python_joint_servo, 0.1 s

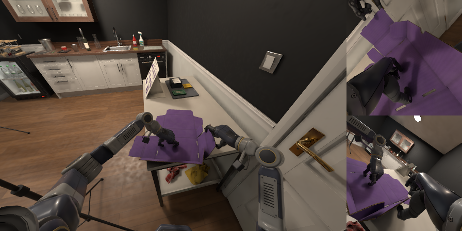R joints 57 16 -42 115 61 -70 -38, 488 -158 139, 45 36 -82, 64 52 57, 40, tips 14 9 116, 15 84 116, 6 44 74, -10 40 66, -21 39 59. L joints 27 57 -68 67 84 -75 -64, 522 54 0, 1 -2 -100, 3 100 -1, 32, tips 16 -15 108, 16 -79 109, 6 -43 74, -10 -40 66, -21 -39 59. Torso joints 541. Base. Head 3 40. Camera 114 4 592, 76 4 -64, 5 -100 0
right.servo_j([0.996, 0.284, -0.737, 2.014, 1.063, -1.230, -0.670])
right.gripper.move(0.040)
right.move_thumb(0.014, 0.009, 0.116)
right.move_index(0.015, 0.084, 0.116)
right.move_middle(0.006, 0.044, 0.074)
right.move_ring(-0.010, 0.040, 0.066)
right.move_little(-0.021, 0.039, 0.059)
left.servo_j([0.472, 0.995, -1.185, 1.161, 1.473, -1.316, -1.114])
left.gripper.move(0.032)
left.move_thumb(0.016, -0.015, 0.108)
left.move_index(0.016, -0.079, 0.109)
left.move_middle(0.006, -0.043, 0.074)
left.move_ring(-0.010, -0.040, 0.066)
left.move_little(-0.021, -0.039, 0.059)
torso.move(0.541)
base.move(0.000, 0.000, 0.000)
head.move(0.050, 0.701)

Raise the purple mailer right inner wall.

right.servo_j([0.889, 0.298, -0.779, 2.050, 0.942, -1.159, -0.538])
right.gripper.move(0.039)
right.move_thumb(0.015, 0.010, 0.116)
left.servo_j([0.464, 0.983, -1.195, 1.136, 1.468, -1.310, -1.135])
left.gripper.move(0.035)
left.move_thumb(0.015, -0.013, 0.111)
left.move_index(0.015, -0.083, 0.111)
left.move_middle(0.006, -0.043, 0.073)
left.move_ring(-0.010, -0.040, 0.065)
torso.move(0.540)
head.move(0.049, 0.701)
